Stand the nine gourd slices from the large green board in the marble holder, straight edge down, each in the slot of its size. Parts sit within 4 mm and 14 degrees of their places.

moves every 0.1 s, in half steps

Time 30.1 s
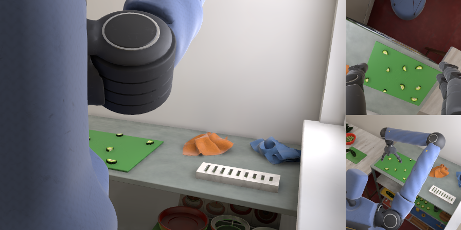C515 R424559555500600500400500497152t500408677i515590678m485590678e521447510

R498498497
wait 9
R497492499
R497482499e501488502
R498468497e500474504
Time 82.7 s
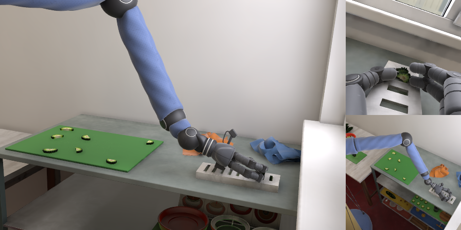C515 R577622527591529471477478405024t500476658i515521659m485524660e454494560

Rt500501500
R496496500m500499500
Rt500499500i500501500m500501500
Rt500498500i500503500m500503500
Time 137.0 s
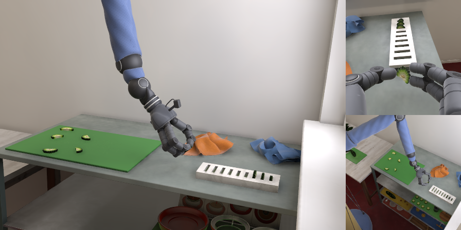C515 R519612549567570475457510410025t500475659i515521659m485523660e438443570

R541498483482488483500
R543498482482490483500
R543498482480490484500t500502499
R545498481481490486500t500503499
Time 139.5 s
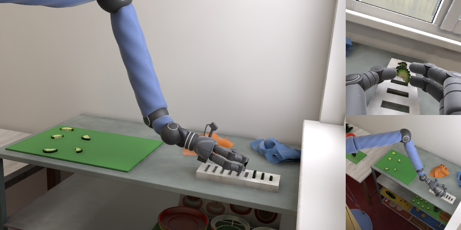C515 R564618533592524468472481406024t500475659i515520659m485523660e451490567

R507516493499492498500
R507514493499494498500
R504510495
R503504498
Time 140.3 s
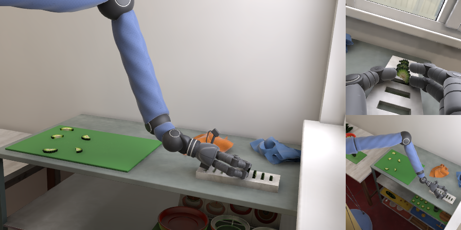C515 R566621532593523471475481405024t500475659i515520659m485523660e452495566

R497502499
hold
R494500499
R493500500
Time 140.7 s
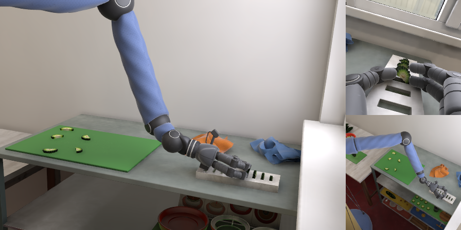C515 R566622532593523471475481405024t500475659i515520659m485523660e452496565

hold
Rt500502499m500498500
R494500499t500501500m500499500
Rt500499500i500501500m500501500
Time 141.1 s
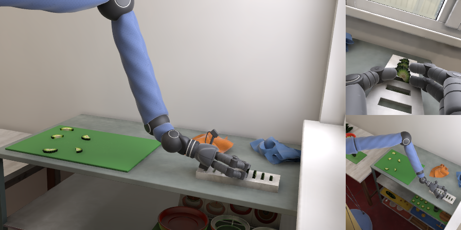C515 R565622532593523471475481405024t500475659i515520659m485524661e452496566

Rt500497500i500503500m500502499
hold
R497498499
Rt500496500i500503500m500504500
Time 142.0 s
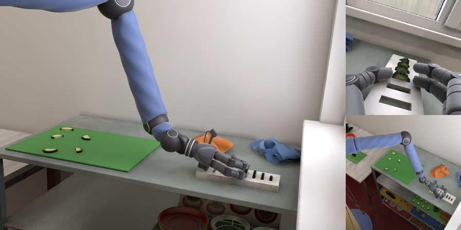C515 R564622533593523471475481405039t500468658i515529660m485530661e451495566

Rt500502500m500499500
R499494498
R499490498
R497482499t500496500i500504500m500504500
R485472503502500503500t500494500i500506500m500505500
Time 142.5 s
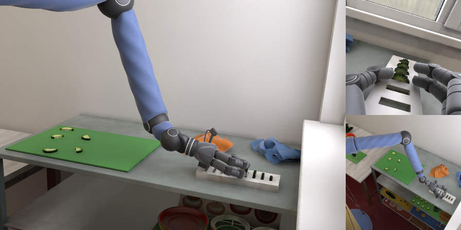C515 R564620533593523471475481405039t500469659i515530660m485530661e451494566

R470462510503500508500m500505500
R448458519506498520500
R431460526509498532500
R417464530510498546500
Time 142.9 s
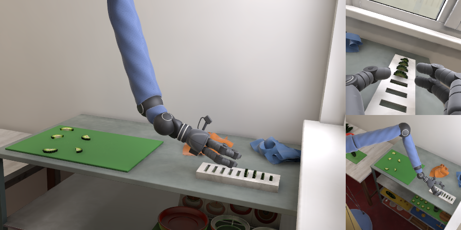C515 R555613536589536474479481404048t500464659i515535660m485535661e446475572

R411472531509498554500e455360522
R408476535506494558500
R407482534506492558500
R407484534506490558500
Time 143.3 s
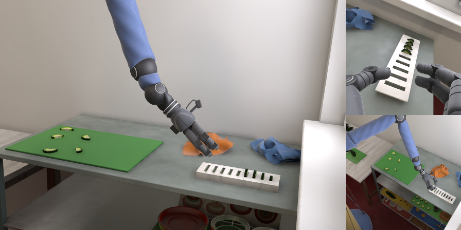C515 R535610543571567479490480403049t500464659i515535660m485535661e436448576

R408488535506488558500
R408490535506484558500
R406492535507482555500
R404494536506480551500
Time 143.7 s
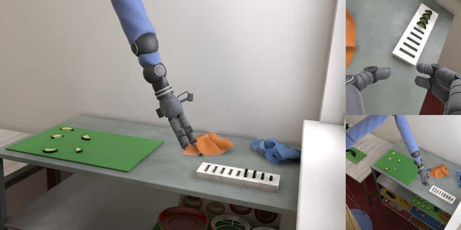C515 R515609551543590487508482402049t500464659i515535660m485535661e430432574

R400496536507480548500
R398500537508478545500
R396500538507476541500
R392504539507474533500
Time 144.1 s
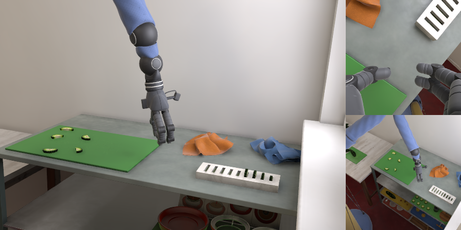C515 R493609559515599495527491404049t500464659i515535660m485535661e429425570

R387506542507474529500
R383506544506474520500
R381508544503472512500
R378512543502472506500
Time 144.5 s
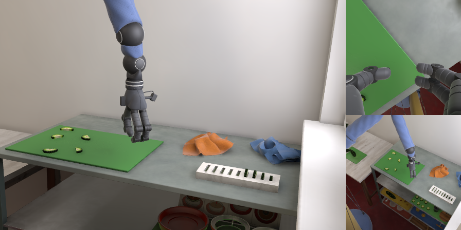C515 R469611568502600500546499411049t500464659i515535660m485535661e425421571

R381514544499472503500
R381516544499472503500
R381516541501472502500
R385520539501474502500
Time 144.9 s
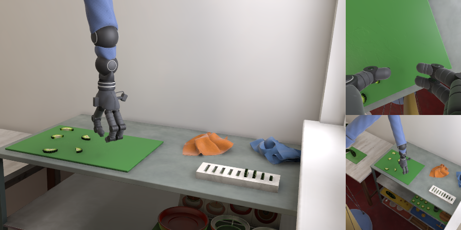C515 R444615577501600500563499423049t500464659i515535660m485535661e421420575

R392522536501476502500e492522529
R408524531501482502500
R426524526500486500500
R450524515500492500500
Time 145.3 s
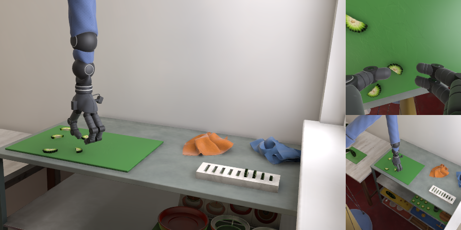C515 R424621584501600500574499433049t500464659i515535660m485535661e419424581

R470522510
R485512503
hold
hold
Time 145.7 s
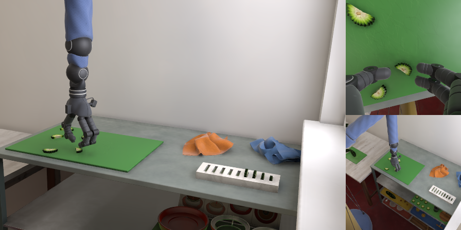C515 R420624586501600500575499434049t500464659i515535660m485535661e420427582

hold
hold
hold
R501498497
R502498496
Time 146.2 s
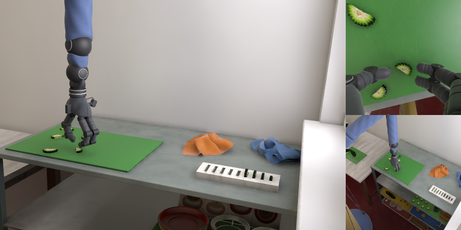C515 R420624586501600500575500434049t500464659i515535660m485535661e420427582

hold
hold
hold
R502510499t500501501i500499500m500499500
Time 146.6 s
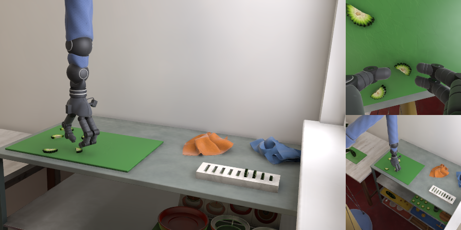C515 R420624586501600500575500434049t500464659i515535660m485535661e420427582

R503524501500502500500t500503500i500497499m500498499
R504528500t500501501i500499500m500499500
R504522500500502500500t500502499i500498499m500498499
R503516501t500500499i500499500m500499500
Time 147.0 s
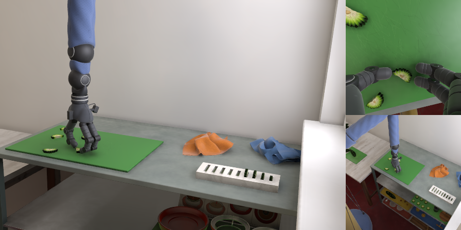C515 R421630586500600500574500433045t500466659i515533660m485533660e424433582

R499510498t500500499m500498500
R498504497m500499500
Ri500501501m500500501
Rt500500501
Rm500501501
R496502498501500502500t500503501i500498501m500498501
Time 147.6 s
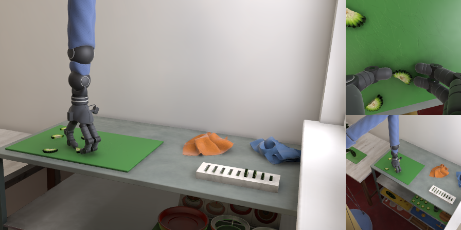C515 R422631586501600500574499433044t500466658i515532659m485532659e424434582

Rt500503500i500499500m500499500
R495500496502500503500t500505499i500498500m500497500
Rt500505498i500496499m500496499
hold
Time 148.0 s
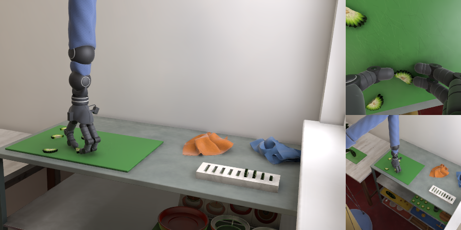C515 R421631586499600500574501433038t500470658i515530659m485531659e425434582

Rt500503499i500497500
R498498497m500496500
Rt500503499i500499500
Rt500503499i500499500
Rt500504499i500498500m500496500
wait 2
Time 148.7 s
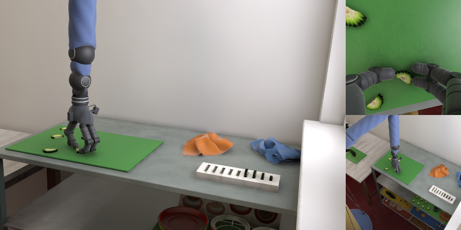C515 R421631586499600500574501433033t500472658i515526659m485530659e425434582

hold
Rt500502500
Ri500501501
R499498498
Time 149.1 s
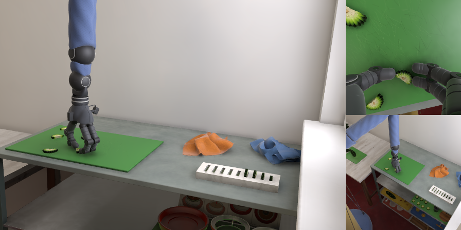C515 R421631586499600500574501433032t500473658i515526659m485529659e425434582

R499494498
R499490498
R498484497
R498480497i500499500
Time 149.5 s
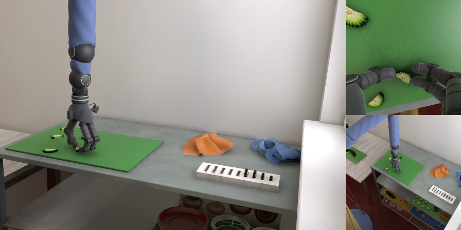C515 R421629586499600500574501433032t500472658i515526659m485529660e424433582

R499484498
hold
hold
R501498497t500502499
R501496497
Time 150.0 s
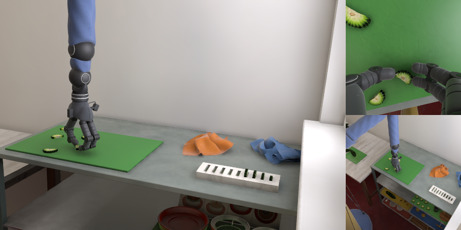C515 R421628586499600500574501433032t500472658i515525659m485528660e423431581

R507486496
R518476495
R534472490499504498500
R550472485500508496500
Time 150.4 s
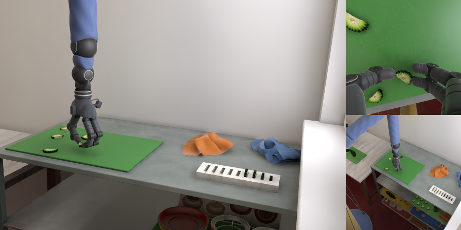C515 R425624586500600500573500432032t500473658i515525659m485528660e422427580

R561474480497512492500e489488502
R563478476495514489500
R564482473496514486500
R563482476496514483500
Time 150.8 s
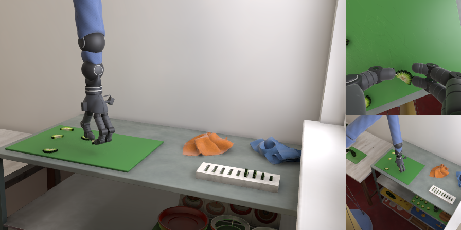C515 R439620582507600498566494425032t500473658i515525659m485528660e419424580

R560484475495516482500
R559486476495516482500
R558488475497516481500
R558490475497516481500
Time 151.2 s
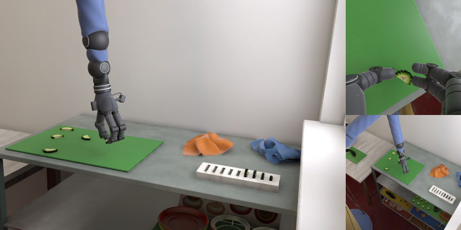C515 R452617577519598494556484418032t500473658i515525659m485528660e418423582

R555490474497516481500
R555490474497514481500
R556490476497514481500
R556490476499514479500e500524519
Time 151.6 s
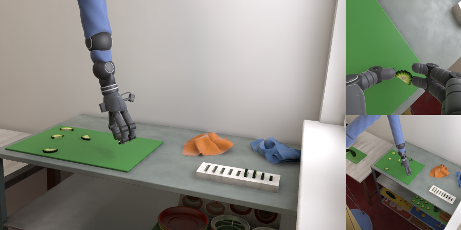C515 R464616572531595489544476413032t500473658i515525659m485528660e417425583

R556492476498514478500
R555492474498514478500
R553492475500514478500
R555492474500514478500
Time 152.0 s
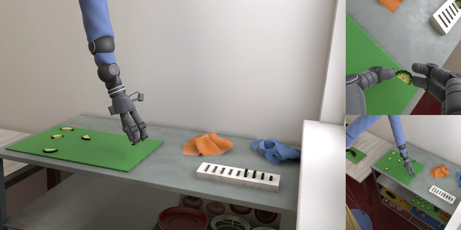C515 R477614568543589485530470410032t500473658i515525659m485528660e417429586

R553494475500512478500
R553494475500512478500
R556494476502512477500
R558494475501512476500
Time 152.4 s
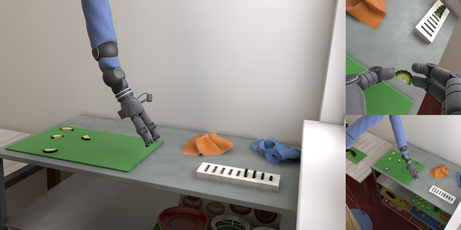C515 R489613563554582481517467407032t500473658i515525659m485528660e419434588

R555496474501512476500
R553496475502510477500
R555496474502510477500
R556496473502510477500
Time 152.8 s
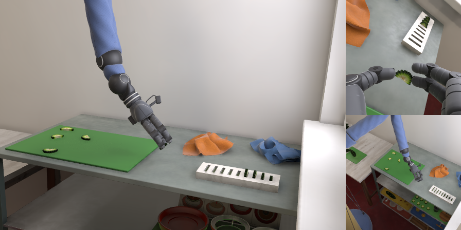C515 R501613558565573477504467406032t500473658i515525659m485528660e423442589

R556496473504510476500
R554498473504508476500
R556498476503508475500
R556498473501508476500
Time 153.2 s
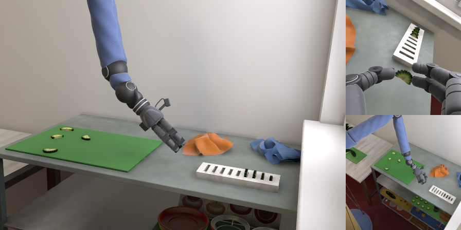C515 R514612554574562474492470405032t500473658i515525659m485528660e428451588

R558498472502508477500
R559500474504506476500
R558500472504506476500
R560500471504506476500
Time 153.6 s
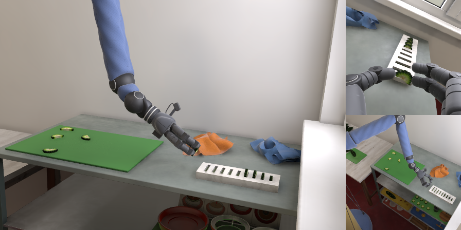C515 R527612548582550471482474405032t500473658i515525659m485528660e433462586

R563500472504504476500
R561502470502504477500
R561504470502504477500
R561506473500502478500
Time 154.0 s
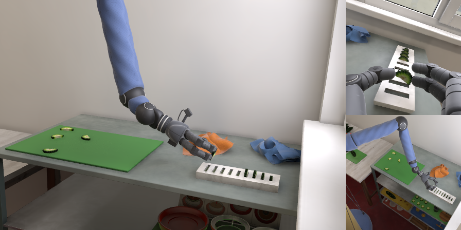C515 R541613543588537468475479406032t500473658i515525659m485528660e440474581

R558506472498500482500
R554506473497500485500
R547506477500500488500
R540510481500498493500
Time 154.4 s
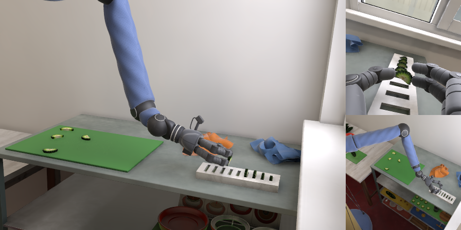C515 R553614538591527467471481406032t500473658i515525659m485528660e446484575

R531510485
R521506489
R512502492500500500500
hold
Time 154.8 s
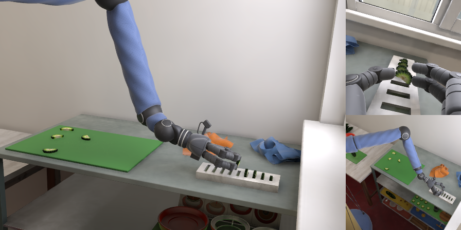C515 R558617536591525468472481406032t500473658i515525659m485528660e447488572

hold
R497496499
hold
hold
R497496499
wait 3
R501504497501496502500
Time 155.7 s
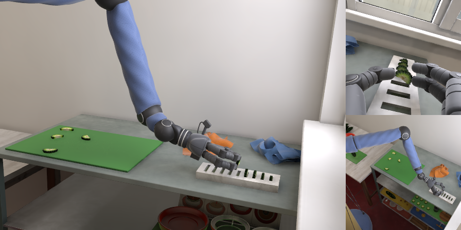C515 R558617536591526468472482406032t500473658i515525659m485528660e447488572

R502512496500492504500
R503516493500492507500
R503514493502492506500
R504508495
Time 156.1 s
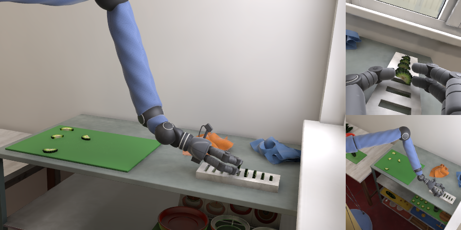C515 R559620535592529473478481404032t500473658i515525659m485528660e448489572

R502504496501498502500
R503502498
R502502499
R499502498
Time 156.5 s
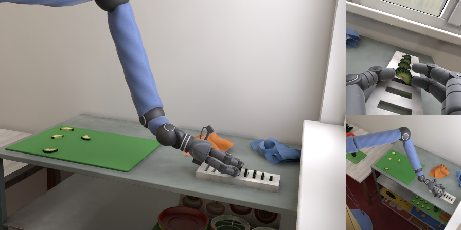C515 R560621535592530474479481404032t500473658i515525659m485528660e448489572

R499500498
R499500498
R497502499
R494502499
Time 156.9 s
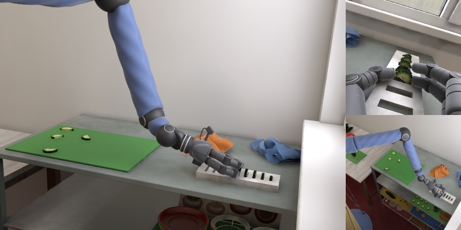C515 R560622535592530474479481404032t500473658i515525659m485528660e448490571

R494500499
R494498499
Rm500498500
Rt500501500m500499500
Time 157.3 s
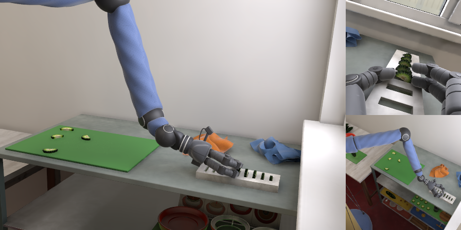C515 R559622536592530474479481404032t500473658i515525659m485528660e448490571

R497496499t500499500i500501500m500501500
Rt500497500i500503500m500502500
Rm500502500
Ri500503500
